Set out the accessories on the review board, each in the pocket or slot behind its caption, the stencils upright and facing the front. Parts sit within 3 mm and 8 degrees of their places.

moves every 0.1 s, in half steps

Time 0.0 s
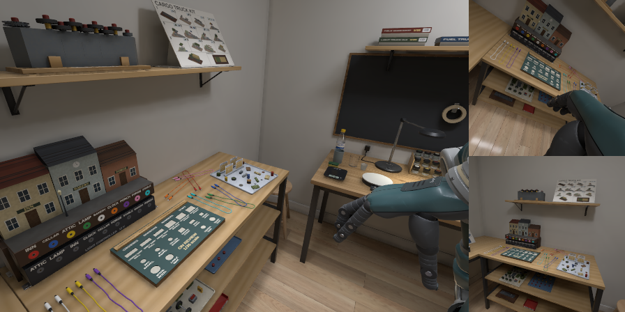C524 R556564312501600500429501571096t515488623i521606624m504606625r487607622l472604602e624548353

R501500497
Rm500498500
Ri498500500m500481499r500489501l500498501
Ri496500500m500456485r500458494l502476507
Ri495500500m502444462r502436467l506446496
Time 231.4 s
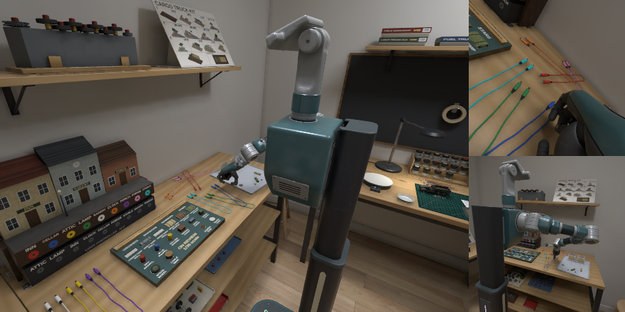C524 R498655515500600501405499532019t517523606i517571608m506544574r490541566l479539560e590569529

R575498575502498499500
R568498569
R561500561500498500500
R546508545
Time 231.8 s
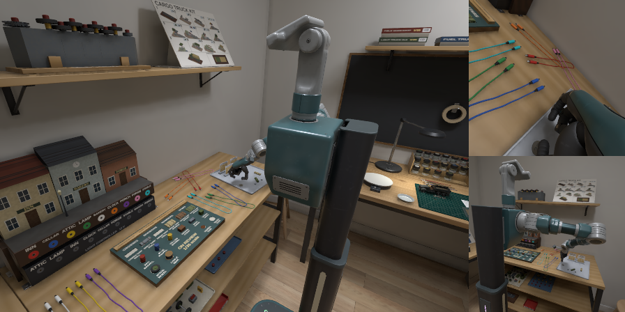C524 R512655529500600501405500531019t517523606i517571608m506544574r490541566l479539560e605563525

R529522528
R515528512
R505524502
R501514497
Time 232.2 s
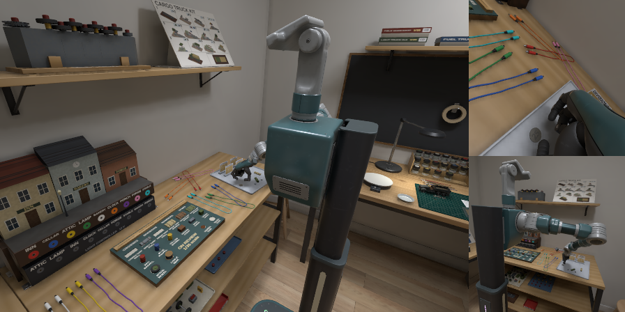C524 R514660532500600501405500531019t517523606i517571608m506544574r490541566l479539560e606563525

hold
hold
R501498497
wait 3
R501508497
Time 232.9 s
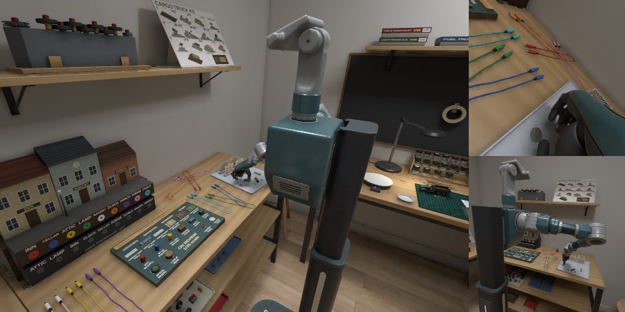C524 R514661532500600501405500531019t517523606i517571608m506544574r490541566l479539560e605563525

R501518497
R500530496
R499534496
R501530497
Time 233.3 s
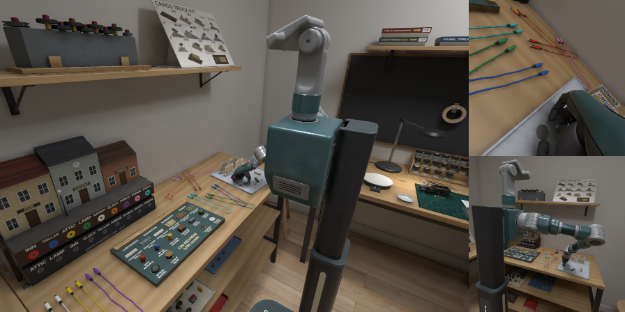C524 R514667532500600501405500531019t517523606i517571608m506544574r490541566l479539560e603566526

R501518497
R501508497
hold
Ri500501500
Rt500502500i500497500
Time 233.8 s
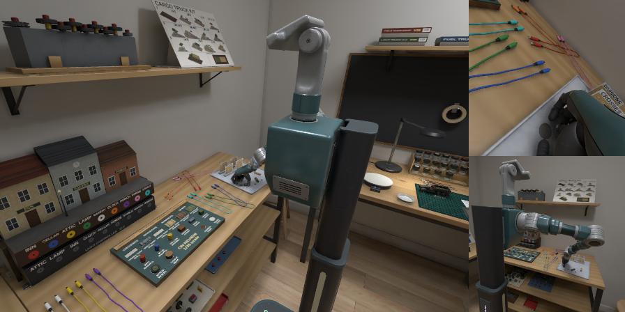C524 R514668532500600501405499531019t517523606i517571607m506544574r490541566l479539560e602567526

Rt500505500i500495500
hold
Ri500496500
Ri500496500
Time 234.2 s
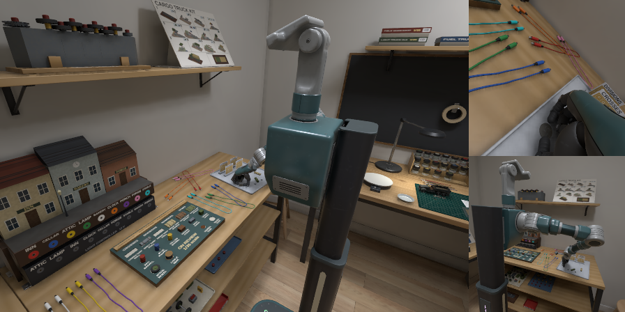C524 R514668532500600501405500531012t517528606i518565607m506544574r490541566l479539560e602567526

Rt500501500i500496500
Rt500502501i500496501
Rt500503500i500498501
Rt500501499i500499499r500500499l500500499
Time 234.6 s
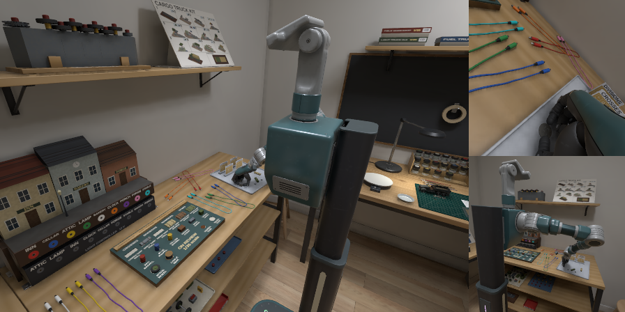C524 R514668532500600501405500531009t517529607i518563608m506544574r490541566l479539560e602567526

Rt501503498i501497498m500500497r500500497l500500497
Rl501500497
Rt501504499i501495499m500500497r500500497
Rm500500497r500500497l501501497
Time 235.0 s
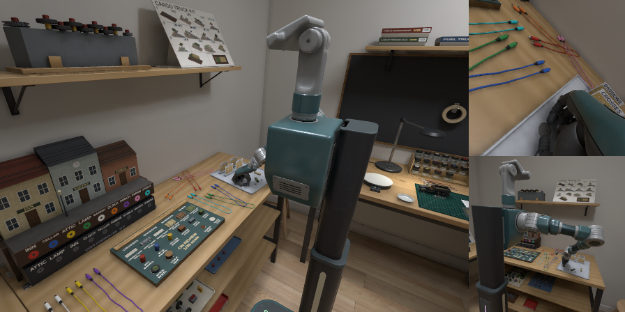C524 R514668532500600501405500531009t518529607i518563608m506544571r490541563l479539557e602567526

Rm500500497
Rm500500497r500500497
Rt500504498m500500497r500500497l500500498
R501498497
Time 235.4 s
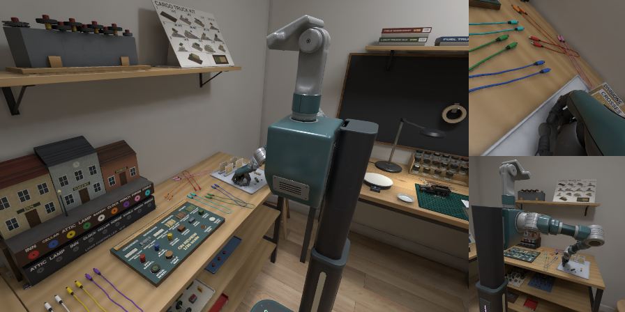C524 R514668532500600501405500531009t518529607i518563608m507544567r491541559l479540554e602567526

R501490497m500500497r499501497l500500498
R499480498t500503498i501496498l500501499
R499470496t499501499i500497499m500501499r499501499
R499470496i500497498m500500501r500501501l500500501
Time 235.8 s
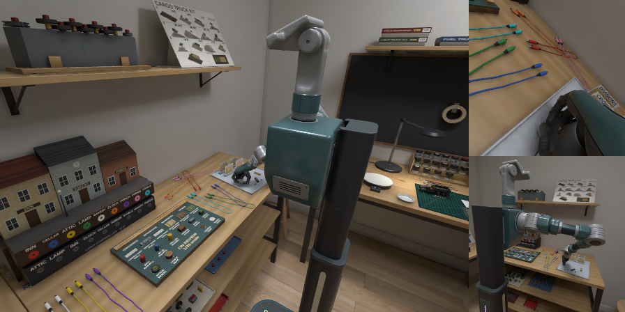C524 R514664532500600501405500531009t517530607i518563608m507544565r490541558l479541552e603565526

R501476497t500501499m500500502r500500502
R499486498m500500502l500500502
hold
hold
hold
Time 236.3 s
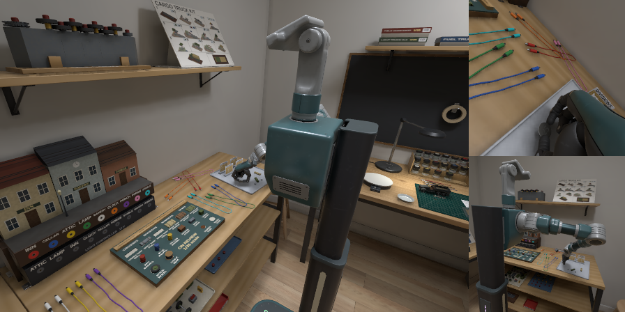C524 R514662532500600501405500531010t518529607i518563608m506544567r490541560l478541554e605564525

R500490496
R498482490
R489476470
R480478446502498499500
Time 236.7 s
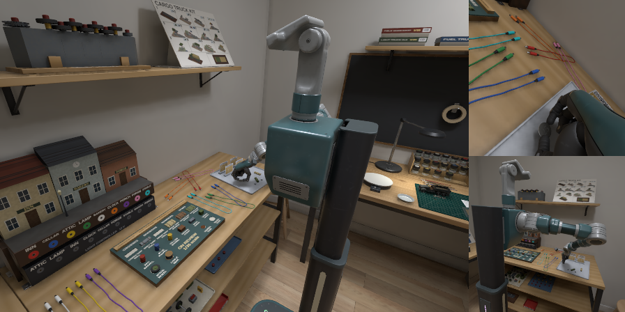C524 R513659530500600501405500531010t518529607i518563608m506544567r490541560l478541554e606564525

R468486420
R460492404500496500500e459512515
R457496394500496500500e449520517
R454494393500496500500e440526516
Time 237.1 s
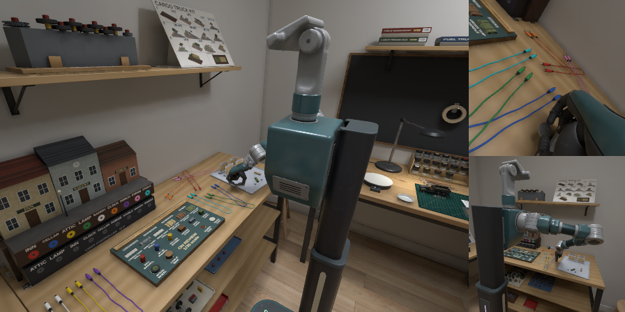C524 R506657513500600502404499529010t518529607i518563608m506544567r490541560l478541554e598566527

R457498390500496500500e434538512
R456496393500494500500e424540509
R458496392e417542505
R456496393500496500500e411544501
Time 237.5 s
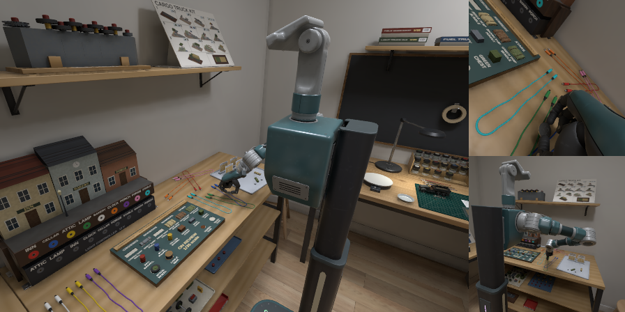C524 R497656491500600501403500526010t518529607i518563608m506544567r490541560l478541554e583574530

R455496391500496500500e404548493
R456496393500496500500e401550485
R459496394500496500500e400548477
R461498399500496500500e403546470
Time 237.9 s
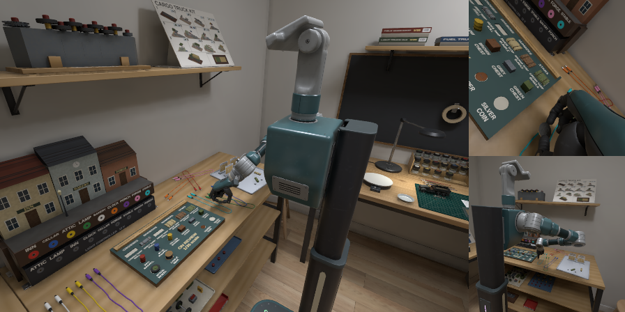C524 R487656470500600501403499524010t518529607i518563608m506544567r490541560l478541554e562584527

R462498409500496500500e413540466
R470502424e428534467
R480514446500498500500e452528473
R488524468
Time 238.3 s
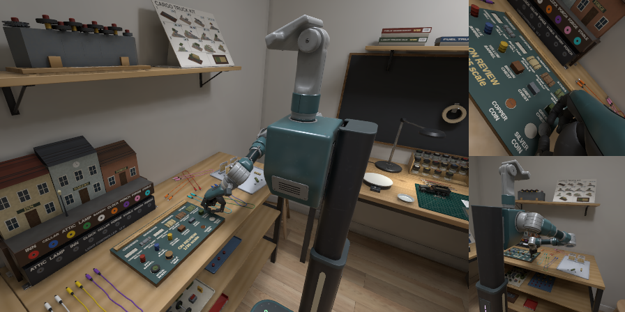C524 R481656454500600501402500522010t518529607i518563608m506544567r490541560l478541554e547592521

R497526486
R500518494
R501510497
hold
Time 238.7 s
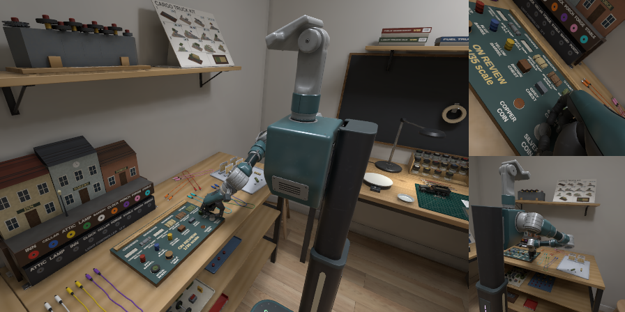C524 R480660453500600501402500522010t518529607i518563608m506544567r490541560l478541554e546595519

hold
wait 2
R499504498
R499508498
R501510497
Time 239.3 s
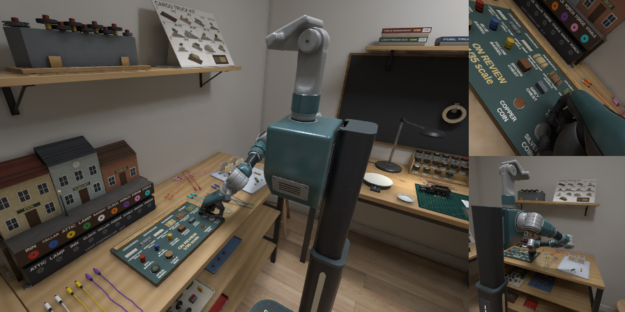C524 R480661453500600501402500522010t518529607i518563608m506544567r490541560l478541554e546595519

R501510497
R501508497
R501506497
R501504497
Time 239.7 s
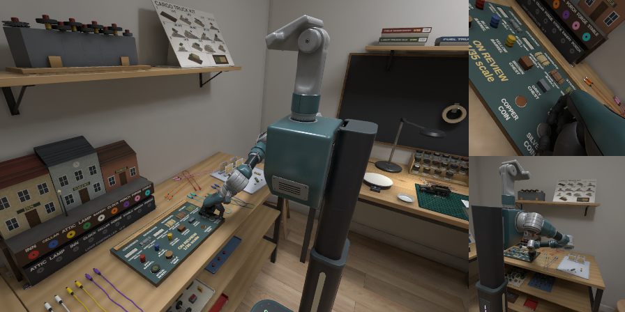C524 R480663453500600501402500522010t518529607i518563608m506544567r490541560l478541554e547596518

R501504497
hold
Rt499501499m500500501r500500501
Ri500499500r500500501
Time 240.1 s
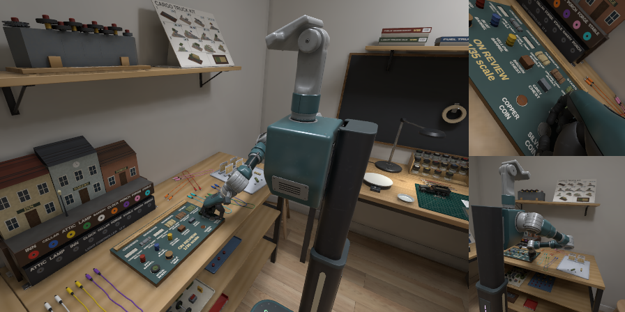C524 R480664453500600501402500522010t518529607i518563608m506544567r490541560l478541554e547596518

Rt500499500i500501500m500500499r500500499
Rt500498500i500502500m500500499r500500499
Rt501497501i500502500
Rt500496500i499505500m500500503r500500502l500500501
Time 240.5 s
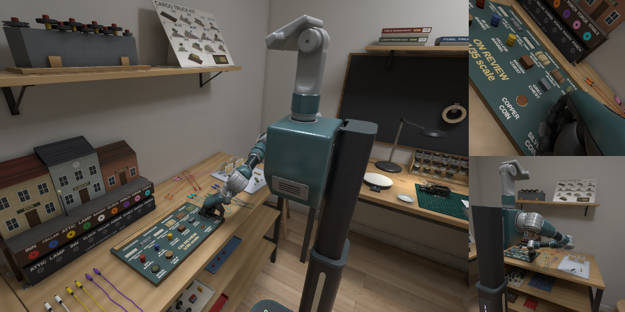C524 R480664453500600501402500522012t517528607i518565608m506544567r490541559l478541554e547596518

Rm500499505l501498503
Rm500500506
Rm500500504r500500502l501499503
Rm500500503r500500502
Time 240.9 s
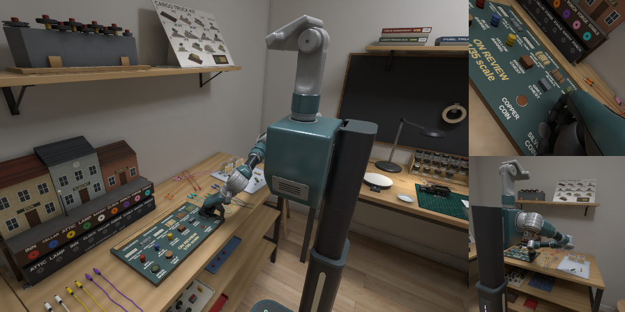C524 R480664453500600501402500522017t517525607i517569608m506544573r490541562l479539558e547596518

Rr500500502l500500502
Rr500500502
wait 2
R502490499r500499501
R505480507501498502500t500501500r500499502
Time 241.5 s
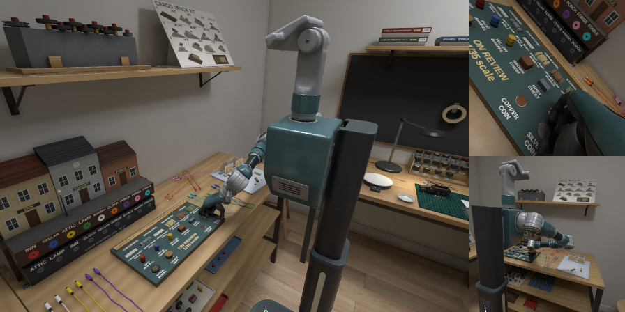C524 R480663453500600501402499521017t517525607i517569608m506543574r490541565l478539559e547596518

R517474528501490502500t500503499i501497499m500500499r500499500
R530478553500484500500t500502500i500498500m500500501r500500501e561446544
R544484580500476500500t500502499i501498499m500500499r500500499e592426551
R551488596500472500500t500500501i500500501m500500501r500500501e614418548
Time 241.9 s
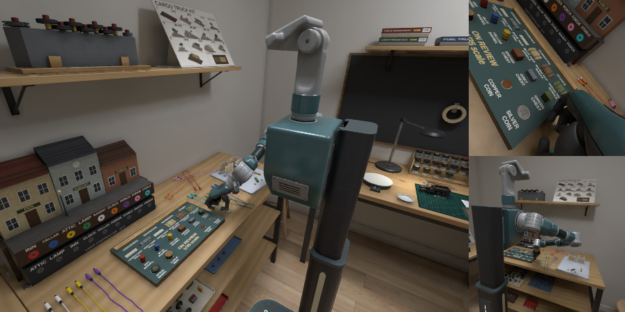C524 R487659466499600501400499509013t517527606i518567607m506543574r490540566l478539559e558587526

R555490603500470500500e625416537
R556492605500470500500
R556492605499470498500
R555492603499470498500t500500499
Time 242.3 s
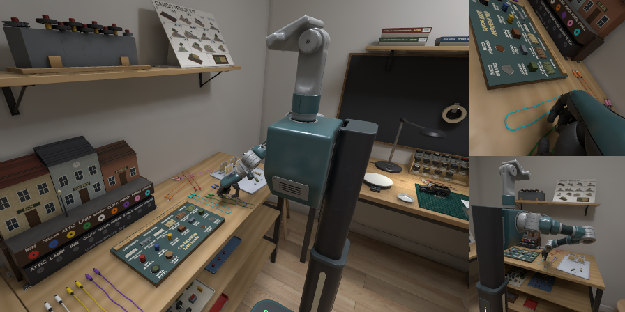C524 R499657488500600501401500488014t517527607i517567608m506543574r490540566l478539559e582571531

R548490589500472500500i500500499
R541492577500476500500e552444496
R536494568500478500500e529448498
R532494563500482500500
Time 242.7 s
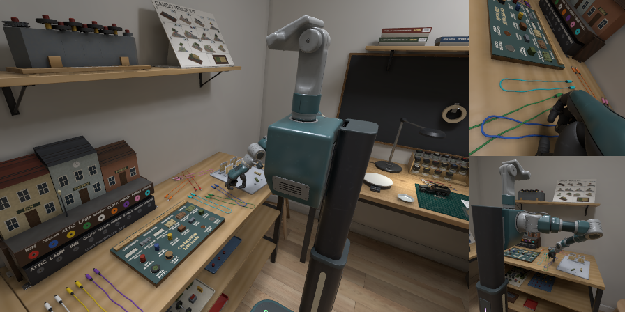C524 R507656504500600501404500471014t517527606i518567607m506543575r490540566l478539559e593559529

R529496555502484499500e528478494
R529496551502484499500e537500491
R532496552502482499500e543512484
R538492567500478500500e545518483
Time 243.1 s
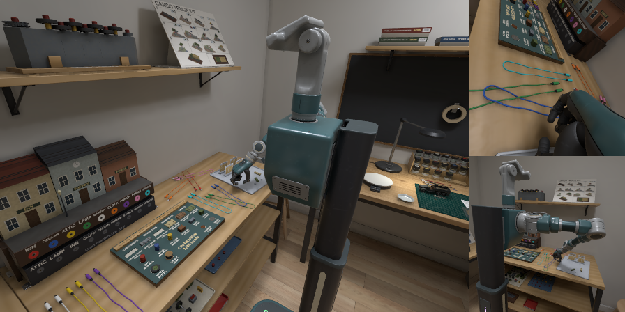C524 R514655516500600502408501461014t517527606i518567607m506543575r490540566l478539559e600557527

R546490585500474500500
R553488598500470500500
R555488601500468500500
R555490601500468500500
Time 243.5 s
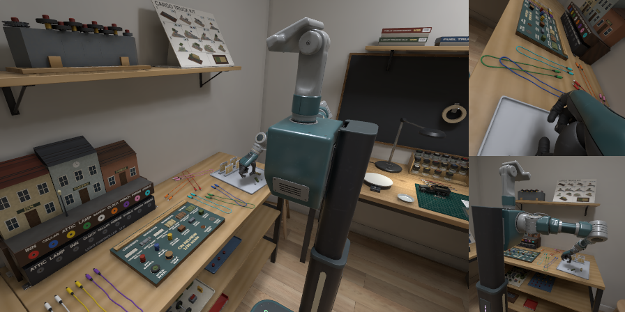C524 R525653536500600501418501443014t517527606i518567607m506543575r490540566l478539559e606560525

R555490603500468500500
R555490603500468500500
R554494600502470499500
R548502589502472499500
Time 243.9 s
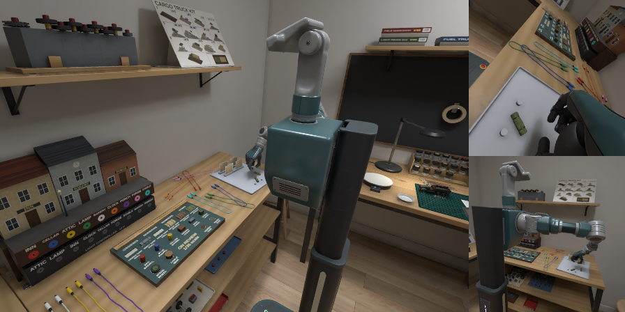C524 R535652556499600501431500428014t517527606i518567607m506543575r490540566l478539559e601560527

R539512577502476499500
R528526552502484499500e445534514
R515536529502492499500e458536507
R509536507501496497500e473532502
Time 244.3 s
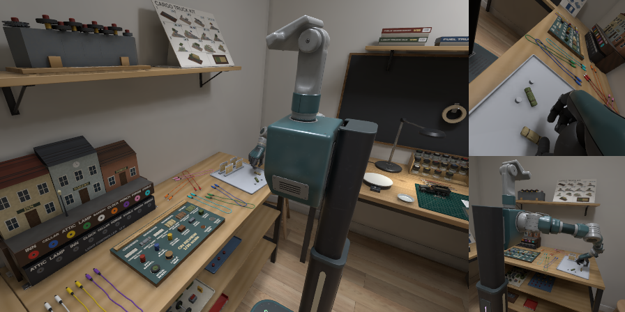C524 R540658566499600500439500421014t517527606i518567607m506543575r490540566l478539559e592565529

R503524501
R501510497
hold
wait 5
R500496494
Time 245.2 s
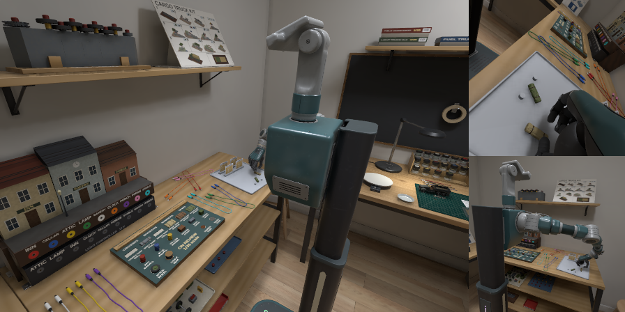C524 R540660566500600501439500421014t517527606i518567607m506543575r490540566l478539559e590568530

hold
hold
hold
R501506497
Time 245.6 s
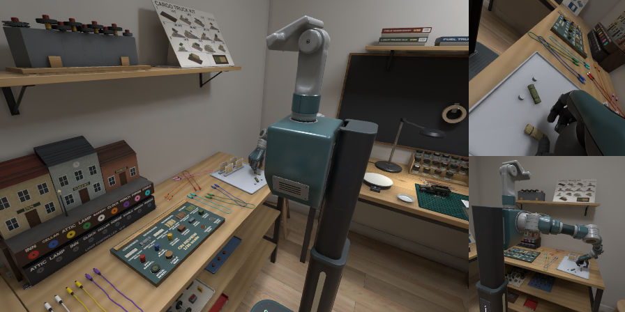C524 R540660566500600501439500421014t517527606i518567607m506543575r490540566l478539559e590567530

R503518497
R503528497e485530499
R501532497e482536498
R501528497e484534497
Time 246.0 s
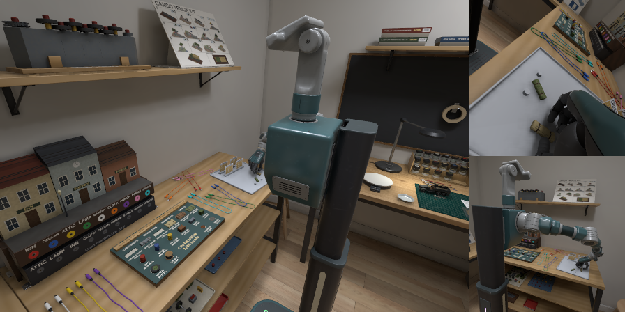C524 R541666566500600500439500421014t517527606i518567607m506543575r490540566l478539559e588571529

R500518496
R500508496
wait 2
Rt500502500i500498500
Rt500505500i500496500
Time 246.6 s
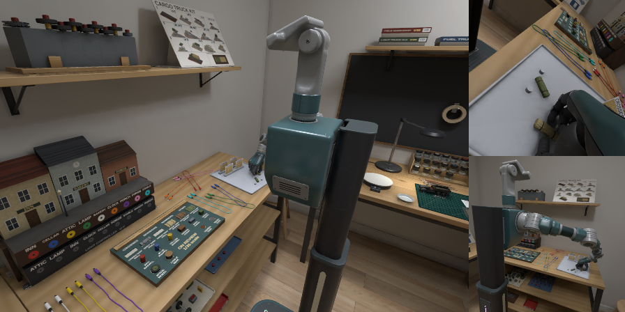C524 R540668566500600500439500421013t517527606i518567607m506543575r490540566l478539559e587574529

Ri500496500
Ri500496500
Ri500495500
Rt500501500
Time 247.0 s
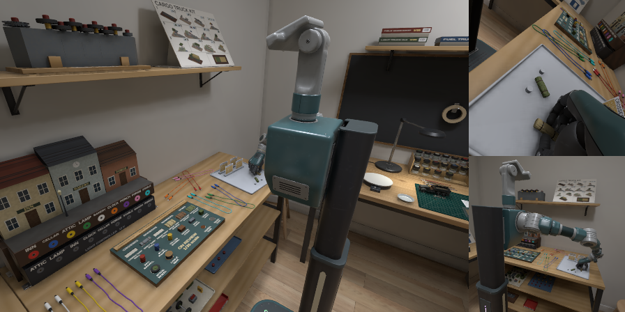C524 R540668566500600500439500421006t517532606i518562608m507543575r490540566l478539559e587574529

Rt500502500i500495500
Ri500500501
Rt500500499i500498499m500500499r500500499
Rt501502498i501497497m500500497r500500497l501500498
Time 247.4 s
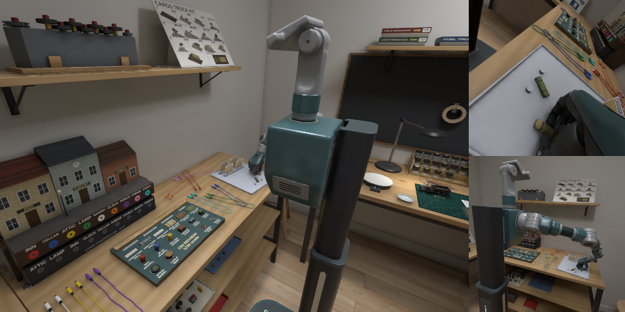C524 R540668566500600500439500421004t517533606i518560608m507543574r490540566l478539559e587574529

Ri501496497
Rt501504499i501496499m500500497r500500497l501501497
Rt500503499m500500497r500500497
Rm500500497r500500497l501500498
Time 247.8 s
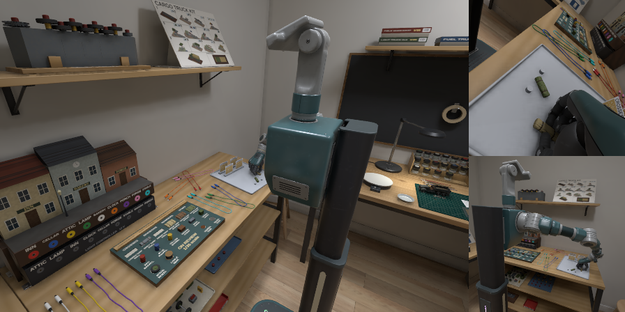C524 R540668566500600500439500421003t518533606i519559608m507544571r490540563l479540556e587574529

Rt500504499i501495498m500500497r500500497l500500498
Rm500500497r500500497l500500498
R501494497
R501486497i500495498m500500497r500501498l500501498
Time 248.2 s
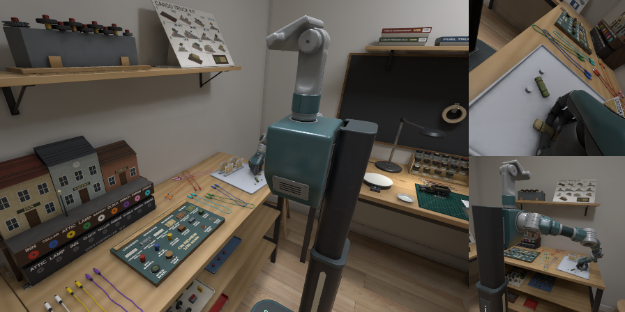C524 R540668566500600500439500421003t518533606i519559608m507544567r490540559l479540554e587574529

R500478496
R500470496
R500470496m500501498r500501498l500501499
R501476497
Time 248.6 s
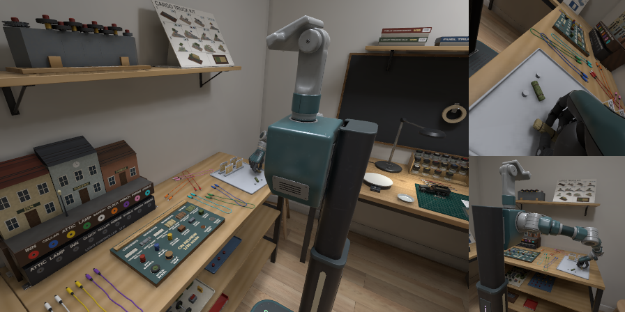C524 R540663566500600501439500421003t518533606i518559608m507544565r490541558l479541552e590571529

R500486496
Rr499501499
hold
R501498497
hold
R500496496
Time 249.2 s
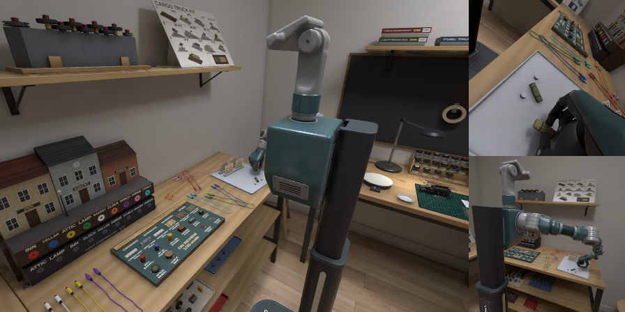C524 R541662566500600501439500421004t518533606i518559608m507545563r490542556l478541552e591570529

R498488494500502500500
R494480489
R481476471500508500500
R462480450500516500500
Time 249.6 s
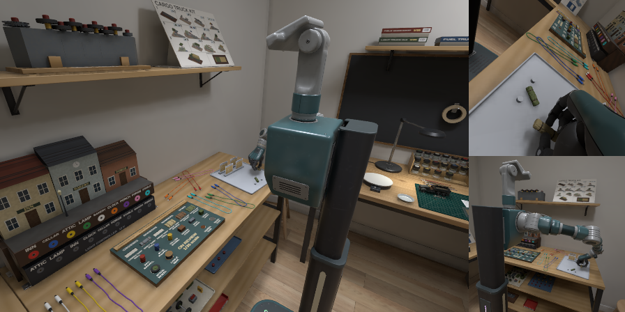C524 R539659564500600500437500422004t518533606i518559608m507545563r490542556l478541552e593568529

R445486426500522500500
R431492412500526500500
R425496406501528502500
R424496404501530502500e508490499
